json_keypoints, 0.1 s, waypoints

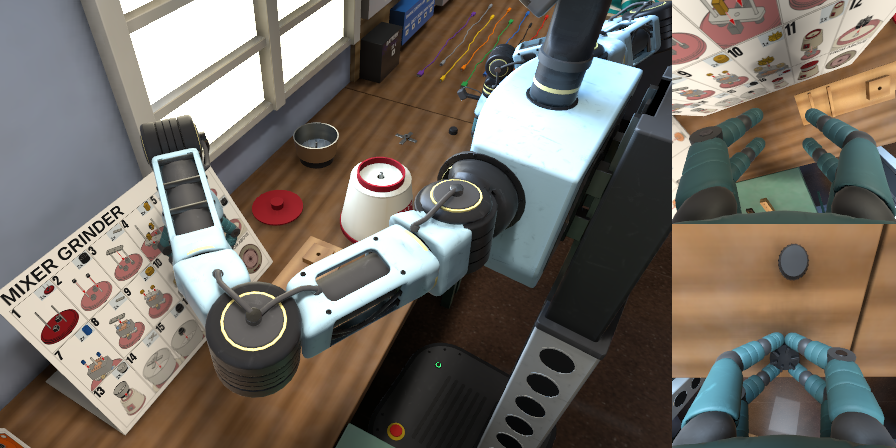R 273 -477 16, 0 0 -100, 12 -99 0, 0, tips 19 -7 130, 19 9 130, -19 12 130, -19 -11 130. L 426 357 201, -1 0 -100, -23 -97 0, 43, tips 19 30 131, 19 -30 131, -19 -29 131, -19 30 131. Base. Camera -68 674 815, 42 -57 -70, -81 -58 0
{"right": {"points": [273.1, -477.2, 136.1, 271.7, -467.4, 16.1, 274.0, -487.3, 16.1], "thumb": [19.1, -7.2, 129.5], "index": [18.6, 8.8, 129.7], "middle": [-18.6, 12.0, 129.9], "ring": [-18.6, -11.2, 129.9]}, "left": {"points": [427.4, 356.9, 320.8, 419.0, 326.2, 200.9, 433.6, 387.5, 200.7], "thumb": [18.7, 29.7, 131.2], "index": [18.6, -29.6, 131.1], "middle": [-18.6, -29.4, 130.7], "ring": [-18.6, 29.6, 130.9]}, "base": [0.0, 0.0, 0.000]}

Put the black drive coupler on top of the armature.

{"right": {"points": [278.5, -465.9, 160.0, 276.9, -456.1, 40.0, 279.5, -475.9, 40.0], "thumb": [18.6, -2.0, 126.7], "index": [18.6, -1.1, 124.9], "middle": [-18.6, 1.2, 125.4], "ring": [-18.6, -0.8, 125.5]}, "left": {"points": [427.0, 357.2, 320.7, 418.7, 327.1, 200.6, 433.9, 388.5, 200.8], "thumb": [18.7, 29.9, 131.2], "index": [18.6, -29.9, 131.1], "middle": [-18.6, -28.9, 130.7], "ring": [-18.6, 28.8, 130.9]}, "base": [0.4, 0.7, 0.000]}
